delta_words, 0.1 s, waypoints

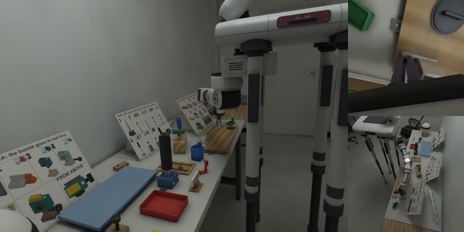R 319 473 1655, 0 100 0, 8 0 -100, 7. Base. Camera 517, -2 23 97, 100 7 0

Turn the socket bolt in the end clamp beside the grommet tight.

R up 1 cw 26 close 7 B499500500
